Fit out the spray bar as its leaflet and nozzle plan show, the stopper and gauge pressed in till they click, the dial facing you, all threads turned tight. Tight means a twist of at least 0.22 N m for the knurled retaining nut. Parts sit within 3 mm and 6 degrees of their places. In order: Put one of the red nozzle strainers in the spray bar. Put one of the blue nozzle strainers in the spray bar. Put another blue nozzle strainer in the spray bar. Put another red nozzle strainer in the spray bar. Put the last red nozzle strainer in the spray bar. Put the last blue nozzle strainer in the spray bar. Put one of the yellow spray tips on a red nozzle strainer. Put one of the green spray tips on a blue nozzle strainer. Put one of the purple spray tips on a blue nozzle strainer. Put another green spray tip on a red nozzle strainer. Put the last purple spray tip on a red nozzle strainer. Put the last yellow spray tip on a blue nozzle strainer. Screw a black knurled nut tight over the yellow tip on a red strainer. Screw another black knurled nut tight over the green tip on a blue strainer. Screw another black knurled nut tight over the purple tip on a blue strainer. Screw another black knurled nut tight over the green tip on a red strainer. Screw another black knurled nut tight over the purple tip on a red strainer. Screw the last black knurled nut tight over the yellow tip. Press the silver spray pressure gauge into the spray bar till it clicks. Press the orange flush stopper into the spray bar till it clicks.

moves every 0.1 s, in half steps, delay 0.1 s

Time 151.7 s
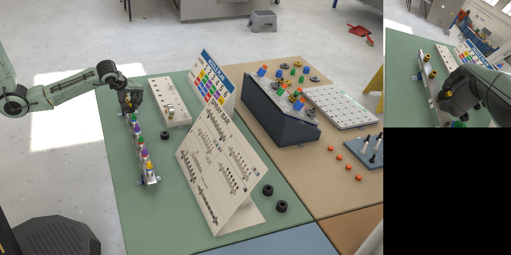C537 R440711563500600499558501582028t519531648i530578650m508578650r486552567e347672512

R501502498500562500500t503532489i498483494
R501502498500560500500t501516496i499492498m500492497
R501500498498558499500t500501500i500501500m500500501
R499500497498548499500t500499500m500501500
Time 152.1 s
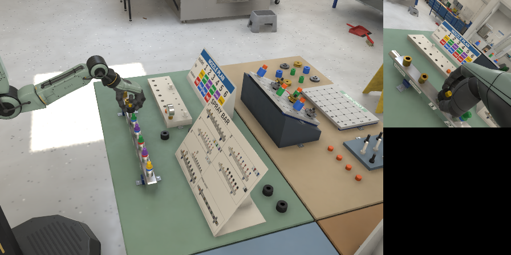C537 R440711563500600499588501547029t519531649i531579650m508578650r486552567e340672510

R501500498500526500500
Ri499500500m500500499
R500500500t500499500i499501500m500501500
R498498499t500496500i499505500m500506500r500499501
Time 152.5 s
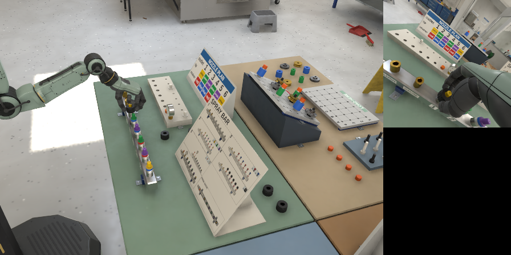C537 R440711563499600499595501531032t519529649i530581650m508580650r486552567e339673510

Rt500492500i500509500m500510500r500498506
R505500509t500495500i500509500r500499507
R516502528501500498500i501504500m500503500r500500508
R527504539t501501500i501500500r500499506
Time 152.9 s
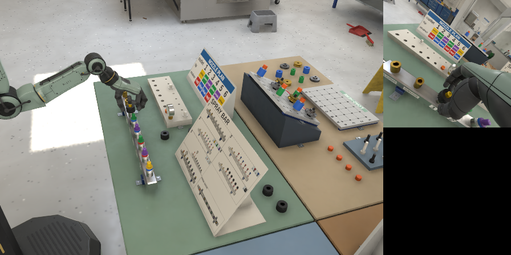C537 R441710564500600499595501531048t519523649i530590650m508590650r486550573e340673510

R534504534r500498505
R542500520t501507500i500499500
R547500502t499511499
R544500484t495513499r500500501
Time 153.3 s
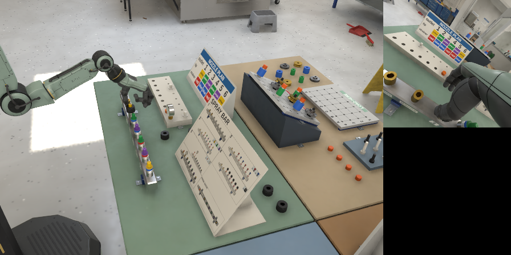C537 R447711571500600499595500531053t526516650i531589650m508589650r486548579e347672515

R530502465t491512499
R514502452t488506499
R490502450t487498500
R470502464t490493500
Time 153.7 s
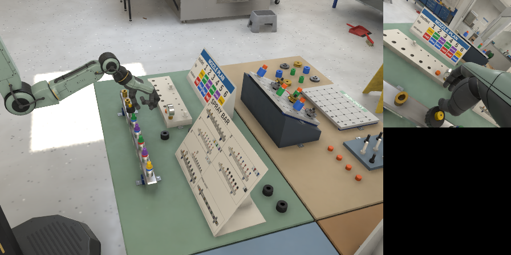C537 R453711564500600500595500530034t521535647i531589650m508589650r486548580e350672515

R460504481t495490501
R461504501t499489501
R466502518t502491501
R474502530t505492501
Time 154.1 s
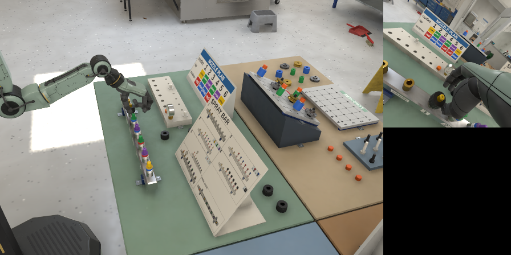C537 R446711561501600499595500531044t510526648i531589650m508589650r486548580e343672512

R488500538502500501500t509496501
R505500539t511501501
R522500535t511506501
R536500524t508511500
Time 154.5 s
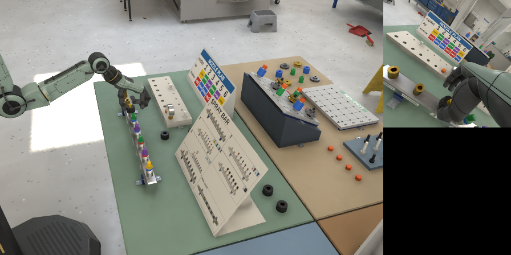C537 R444711568500600500595500531057t517513649i531589650m508589650r486548580e343672513

R546498504t504514500
R542498483t499514499
R530498465t495510499
R512500455t492505499
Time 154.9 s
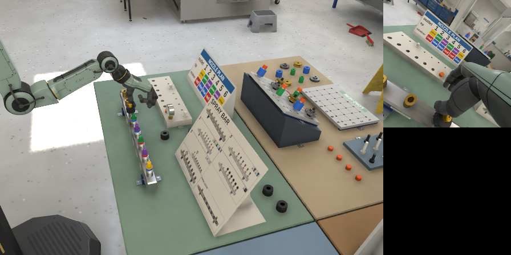C537 R452711569500600500595500531042t530528649i531589650m508589650r486548580e350672516

R491502455t490498500
R472504464t489492501
R458504480t492488502
R457504499t496484502
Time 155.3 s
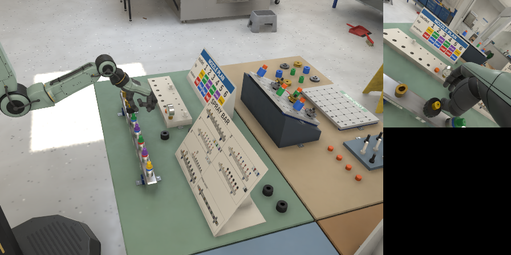C537 R451711562500600500595500531032t519538646i531589650m508589650r486548580e347672513

R462504519t501485502
R474504532t505488501
R490502539t509494501
R507500540t510500501
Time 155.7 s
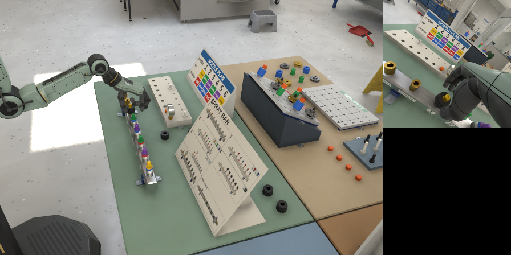C537 R443711565500600500595500531053t512516648i531589650m508589650r486548580e342672511

R523498533t509505501
R535500519t506510500
R542498502t502513500
R539498484t498515499
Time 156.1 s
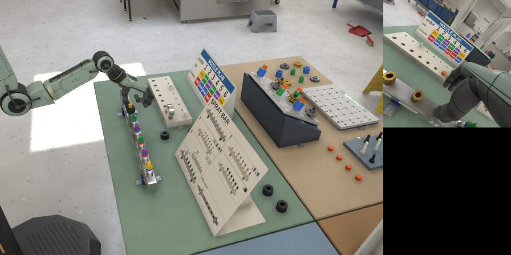C537 R448711571500600500595500531057t527513649i531589650m508589650r486548580e347672515

R530500465t494514499
R515500454t492507499
R491502453t489499500
R472504462t488493500
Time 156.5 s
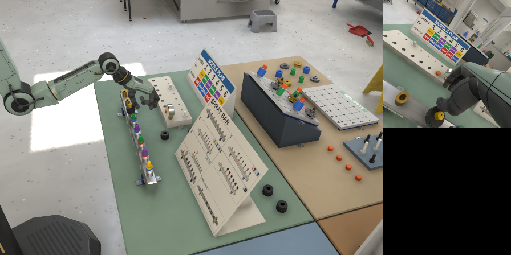C537 R453711566500600500595500531036t528534647i531589650m508589650r486548580e350672515

R458504480t490489501
R456504501t494486502
R462504519t499486502
R468502524t505488502
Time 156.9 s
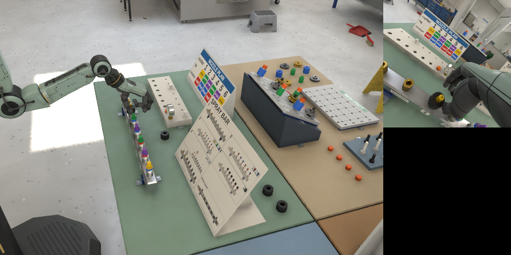C537 R446711561500600500595500531042t510527647i531589650m508589650r486548580e343672512

R471500512t508494501
R474500500t509498501
Rt505503500
R498498495t502505500
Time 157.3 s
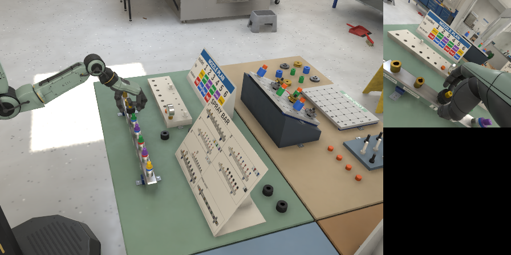C537 R440711563500600500595500531051t518518649i531589650m508589650r486548580e338673510

hold
hold
R499502502500478500500
R499500502500454500500t500501500
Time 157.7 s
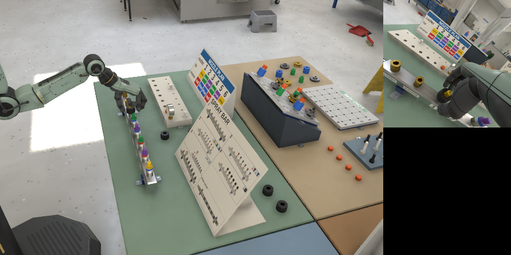C537 R440711563500600500594500534047t519523649i531589650m508589650r486548580e338673510

R501498498500446500500
R501500498500444500500
R500502500500440500500
R500500500502436501500
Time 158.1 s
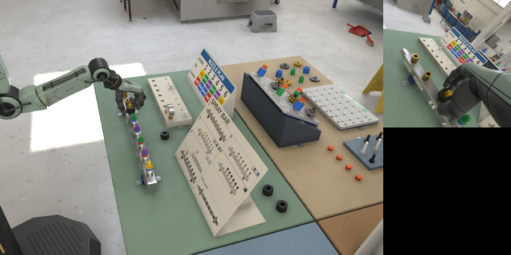C537 R440711563501600500572500569046t519524649i531589650m508589650r486548580e341672511

R502498501501434503500t500501500i500498500m500498500
R500500500499428502500t500505500i500494500m500495500
R500500500499422502500i500494500m500494500
R501500498499428502500t500505500i500493500m500494500
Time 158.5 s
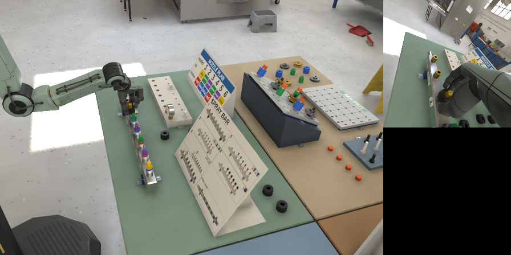C537 R440711563501600500527500596040t519526649i531585650m508585650r486548580e352671513

R503500499499442502500t500504500i500493500m500494500
R500500500501464503500t500504500i500497500m500494500
Rt500505500i500499499m500500499
Rt500510498i499492498m500496498r500500499
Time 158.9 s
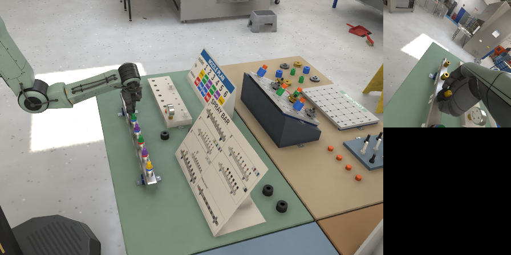C537 R440711563500600501490499600031t520530649i531581651m508579651r486548580e365669515

Rt502522493i498486496m499490495r500500497
Rt503530490i498481495m499484494r500500496
Rt504532488i498480494m499483493r500500496
R498498499498522499500i497481494m500484494r500500497
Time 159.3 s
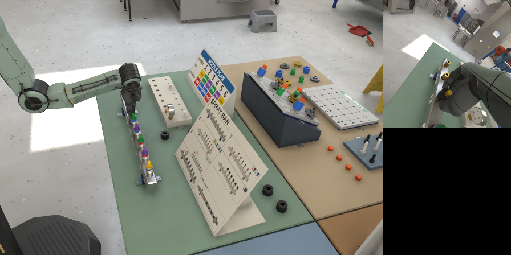C537 R440711563500600501491499600028t519532648i531579650m507579649r486548576e365668515

R498500499498550499500r500500497
R498500499500568500500r500501497
R498498499500574500500
R500500500498576499500r500501497
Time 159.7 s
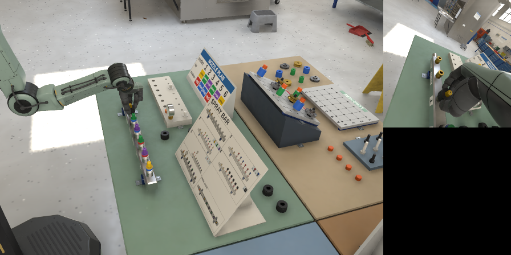C537 R440711563499600500529500596028t518533648i531579650m508579649r486549572e356671513

R500500500499572497500
R500498500501562498500t506532489r500501497
R501498498501536498500
hold
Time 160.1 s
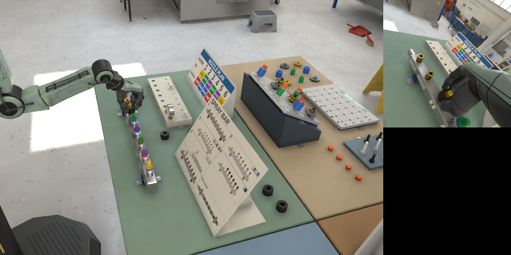C537 R440711563499600501570500571028t515532648i531578650m508580650r486550569e343672511

Rt510532489i497483495r500502498
R501498498498502499500
hold
hold
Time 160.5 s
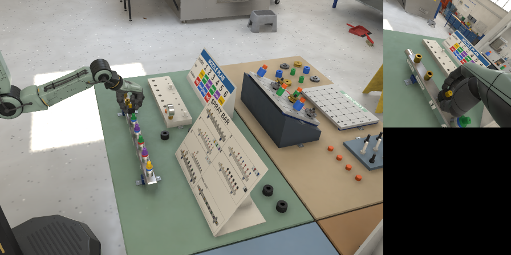C537 R440711563500600500572500570028t516532648i532578650m508580650r486552567e342672511

R501498498500522500500
R501498498500542500500t511532489i497483494m499483493
R501498498500554500500
R501500498500558500500
